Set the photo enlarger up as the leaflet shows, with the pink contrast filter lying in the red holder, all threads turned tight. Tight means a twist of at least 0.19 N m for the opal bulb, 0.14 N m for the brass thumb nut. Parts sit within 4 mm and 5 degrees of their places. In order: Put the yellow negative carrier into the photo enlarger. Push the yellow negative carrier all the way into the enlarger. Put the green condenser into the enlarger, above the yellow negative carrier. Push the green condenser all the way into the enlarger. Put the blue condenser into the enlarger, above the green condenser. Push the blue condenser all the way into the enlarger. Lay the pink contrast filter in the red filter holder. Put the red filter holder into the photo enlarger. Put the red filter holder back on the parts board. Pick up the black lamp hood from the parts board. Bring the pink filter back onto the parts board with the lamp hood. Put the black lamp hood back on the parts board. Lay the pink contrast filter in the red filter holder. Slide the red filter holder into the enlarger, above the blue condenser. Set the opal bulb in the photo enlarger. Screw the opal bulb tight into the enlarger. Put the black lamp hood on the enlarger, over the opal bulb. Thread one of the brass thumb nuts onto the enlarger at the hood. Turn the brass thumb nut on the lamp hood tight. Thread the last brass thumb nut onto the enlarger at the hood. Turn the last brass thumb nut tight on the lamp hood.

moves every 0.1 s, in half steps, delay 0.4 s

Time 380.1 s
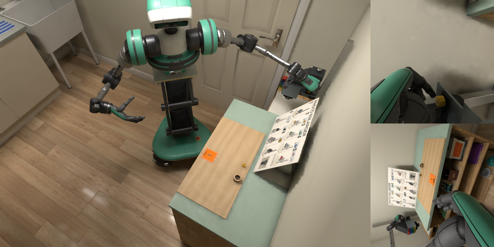C554 R428741454590484540540565436096t515488623i521606624m504606625r487607622l472604602e372763530 L685779512553577536442502581007t514468624i515436625m506456574r490460566l478461559e590738578

L467502489i501509499
L475500480i502514498
L487498476i502517498
L510496475i502513497
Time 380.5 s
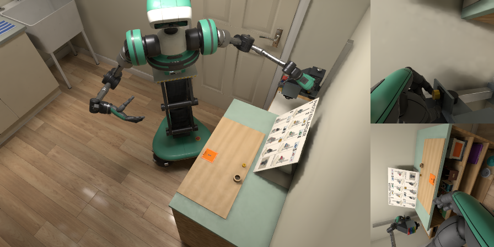C554 R428741454590484540540565436096t515488623i521606624m504606625r487607622l472604602e372763530 L679779514553576536442502581014t515470624i513425627m506456574r490460566l478461559e587741582

L527500480i500502500
L536502487i499496501
L535502495
L534498503e514482486
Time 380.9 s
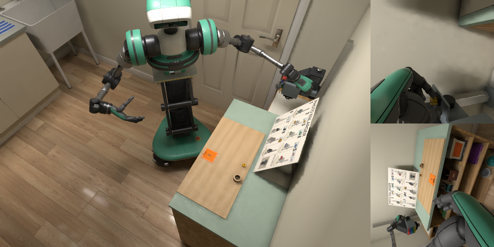C554 R428741454590484540541565436096t515488623i521606624m504606625r487607622l472604602e372763530 L676778509553576537442502581007t515471625i516440625m506456574r490460566l478461559e588740580

L535500511t497495499i500498500e511484492
L529504524t493491499
L520506533t491487498
L510506526t492485497
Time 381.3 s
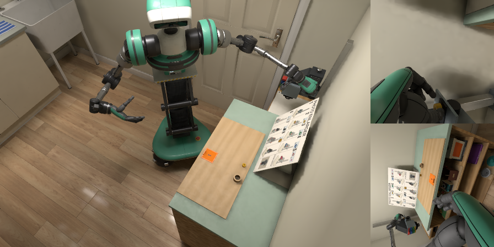C554 R427741454590483540541565436096t515488623i521606624m504606625r487607622l472604602e372763530 L682778507553577537441502581016t520478626i515437626m506456574r490460566l478461559e591737576

Lt498494498
Lt501501500
Lt502504501
hold
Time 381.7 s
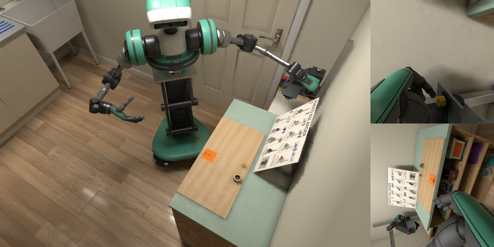C554 R428741454590484540540565436096t515488623i521606624m504606625r487607622l472604602e372763530 L686779513553577537441501581008t514469624i515436625m506456574r490460566l478461559e590737578

hold
L500502500500496500500t501505500i500496500
L496502497500490500500t500505500
L491500495500480500500
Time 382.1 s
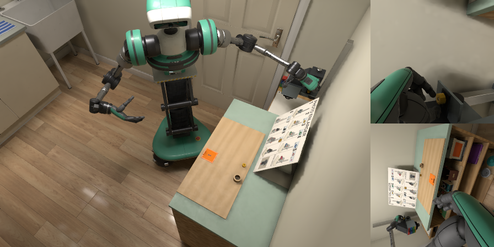C554 R428741454590484540541565436096t515488623i521606624m504606625r487607622l472604602e372763530 L685778512553576536442502581008t514469624i515436625m506456574r490460566l478461559e590737578

L487500492500474500500
L487502492500472500500
L487502494500472500500
L490502497500478500500
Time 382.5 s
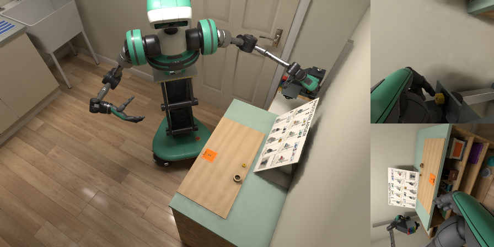C554 R428741454590484540541565436096t515488623i521606624m504606625r487607622l472604602e372763530 L684779512550577540436502577015t515474624i515432625m506456574r490460566l478461559e591738576

L494500497500484500500
L496500499
L498498500
hold
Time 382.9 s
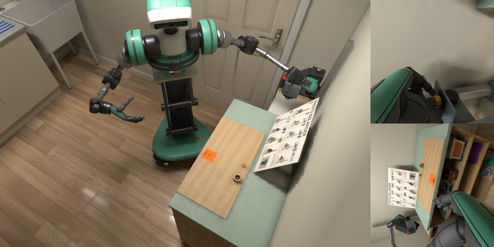C554 R428741454590484540541565436096t515488623i521606624m504606625r487607622l472604602e372763530 L682779511543577548424502565016t515475624i515432625m506456574r490460566l478461559e592738573

hold
Lt500497500i499503500
Lt500495500i500505500
Li500505500
Lt500496500i500506500
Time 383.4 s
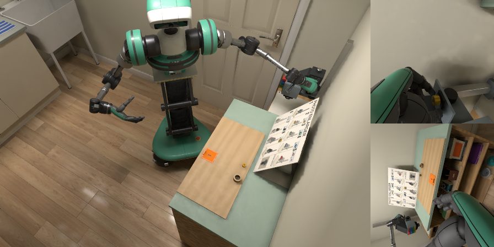C554 R428741454590484540541565436096t515488623i521606624m504606625r487607622l472604602e372763530 L681779511540577550421502561016t515475624i515432625m506456574r490460566l478461559e593737571

Lt500496500i500504500
Li500501499
Lt500497499i501507498
Lt501490497i502513496m500500497r500500498l501500498
Lt502484494i504520493r500500497
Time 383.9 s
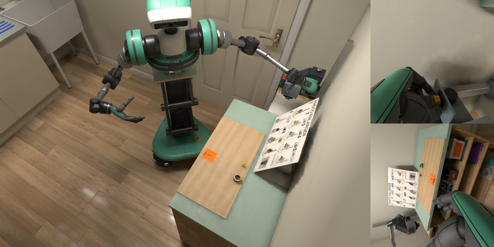C554 R428741454590484540541565436096t515488623i521606624m504606625r487607622l472604602e372763530 L681779511541577550421502561008t515470624i515437626m506456574r490460566l478461559e593737571

Lt502482494i504521492m500500497l501499497
Lt502482493i504521491m500500497r500500497
L496500499500508500500t502483494m500500497r500500497l500500498
L494500499500516500500i502520492m500500497l500500498
L492500499500526500500t502483494i501521492m500500497r500500497l500500498
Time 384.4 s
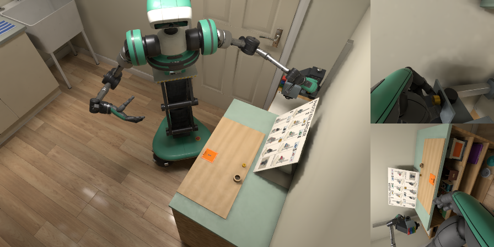C554 R428741454590484540541565436096t515488623i521606624m504606625r487607622l472604602e372763530 L681779511541576550421502561004t515467624i517439625m507456571r491460563l479460557e593737571

L492500501500534502500
L492500501500540500500i503520492m500500497r500500497l500499498e484502540
L494498501500542500500t502485495m500500497r499499498l500499498
L494498501500542500500t501487496i503519493
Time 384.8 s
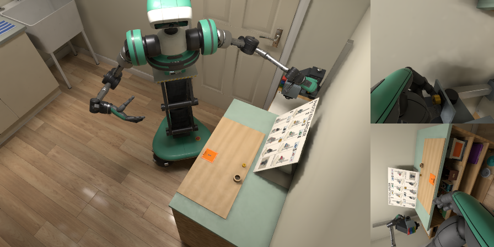C554 R428741454590484540541565436096t515488623i521606624m504606625r487607622l472604602e372763530 L681779512544576547425502566003t515466623i517439625m507456568r491460561l479460555e592738572

L492500501500540500500t500488496i503518493m500499498r500499499l500499498
L492500503500540500500t501489497i503517494r500499499
L492500503500542500500t501489497
L492498503500542502500t502490497i503517494r500499499
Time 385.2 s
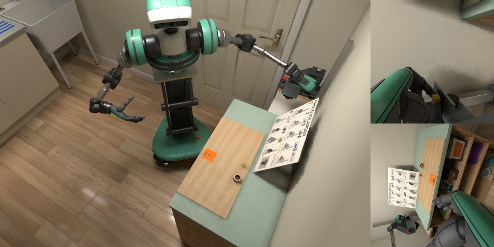C554 R428741454590484540540565436096t515488623i521606624m504606625r487607622l472604602e372763530 L681779512556576532449502586003t516465623i515439626m507456564r490460558l479459552e588738581

L493498505500540502500r500499499
L493498503500532500500t502491497i503516495
L493498503500524500500i503515495r499498499
Lt501492497
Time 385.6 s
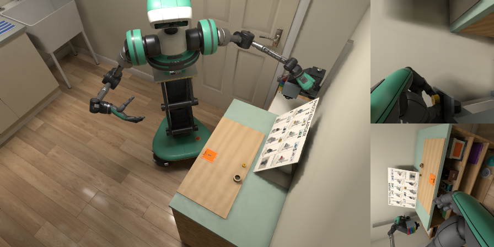C554 R428741454590484540540565436096t515488623i521606624m504606625r487607622l472604602e372763530 L681779512563576515475501597004t515466623i515438626m507455563r490459557l478458551e587735587

Lt500493498
Li502515495
Lt500492497i503516494
L492500501500502500500t500493498i502513496
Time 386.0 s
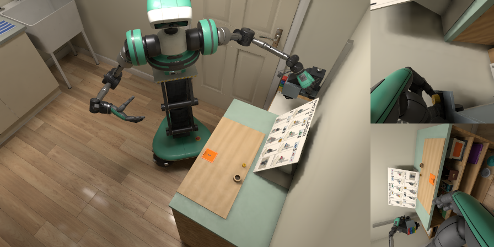C554 R428741454590484540540565436096t515488623i521606624m504606625r487607622l472604602e372763530 L681779512565576505491501600004t516465623i515438626m507455563r490457556l478458551e587733588

Lt500498499i501504499
L492498501t500501500i500499500
Li500499500
L494498501500500502500t500502500i500499500
L498500500500492502500t500502500i500499499
L500500498500484500500t500506500i500496499m500500502r500501501l500501501e502494500
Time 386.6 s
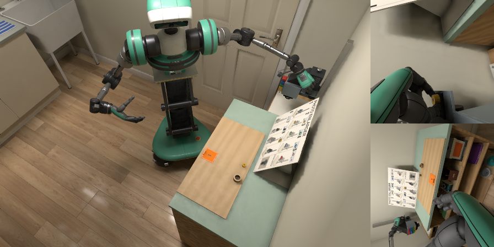C554 R428741454590484540540565436096t515488623i521606624m504606625r487607622l472604602e372763530 L681779512565576504492502600004t516466623i515437626m507455563r490457556l478458551e587733588

L501500496500474500500t500505501m500500504r500501502
L499500496500466500500t500505501m500500506r500502506l501502505
L501498494500462500500i501500500m500500506r500501504l500501504
L501498494500460500500i500501500r500502507l501501506
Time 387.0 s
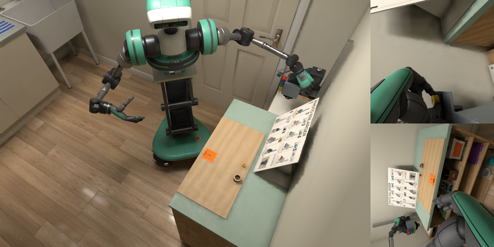C554 R428741454590484540541565436096t515488623i521606624m504606625r487607622l472604602e372763530 L680779512564577506489501599009t516468623i515433626m507455563r490457556l478458551e587733588

L503498494500460500500r500501505
L503500494500460500500m499500502l501501504
L503500494500460500500r500500502l500500502
L503498494500460498500m500500502l500500501
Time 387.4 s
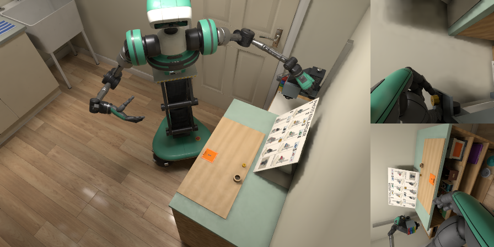C554 R428741454590484540541565436096t515488623i521606624m504606625r487607622l472604602e372763530 L680780512561577519469501595016t515474624i515430625m507455569r490459560l478460555e588734587

L503498496500462500500m500500502e519486466
L503500496500462500500
L503500496500468500500
L502498498500478500500m500501501
